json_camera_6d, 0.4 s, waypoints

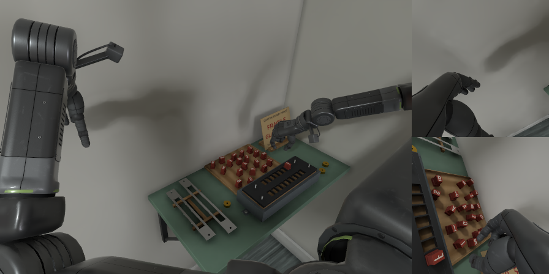R 291 40 988, 7 66 75, -96 -17 24, 14, tips 15 27 124, 15 67 126, 7 44 73, -10 40 64, -22 39 59. L -278 -16 548, 0 83 56, 61 44 -66, 96, tips 15 12 123, 21 -106 124, 4 -106 125, -13 -107 122, -28 -104 102. Base. Camera 704, 0 -83 -56
{"right": {"position": [0.291, 0.040, 0.988], "rotation": [-0.283, 0.733, -0.618, -0.956, -0.167, 0.240], "gripper": 0.014, "thumb": [0.015, 0.027, 0.124], "index": [0.015, 0.067, 0.126], "middle": [0.007, 0.044, 0.073], "ring": [-0.010, 0.040, 0.064], "little": [-0.022, 0.039, 0.059]}, "left": {"position": [-0.278, -0.016, 0.548], "rotation": [0.792, -0.342, 0.505, 0.610, 0.441, -0.659], "gripper": 0.096, "thumb": [0.015, 0.012, 0.123], "index": [0.021, -0.106, 0.124], "middle": [0.004, -0.106, 0.125], "ring": [-0.013, -0.107, 0.122], "little": [-0.028, -0.104, 0.102]}, "base": [0.000, 0.000, 0.000]}

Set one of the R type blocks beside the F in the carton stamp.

{"right": {"position": [0.270, 0.035, 1.036], "rotation": [0.202, 0.744, -0.638, -0.978, 0.117, -0.173], "gripper": 0.014, "thumb": [0.015, 0.027, 0.124], "index": [0.015, 0.067, 0.126], "middle": [0.007, 0.044, 0.073], "ring": [-0.010, 0.040, 0.066], "little": [-0.021, 0.039, 0.059]}, "left": {"position": [-0.278, -0.016, 0.548], "rotation": [0.792, -0.343, 0.505, 0.610, 0.440, -0.659], "gripper": 0.096, "thumb": [0.015, 0.012, 0.123], "index": [0.021, -0.106, 0.124], "middle": [0.004, -0.106, 0.125], "ring": [-0.013, -0.107, 0.122], "little": [-0.028, -0.104, 0.102]}, "base": [0.000, 0.000, 0.000]}
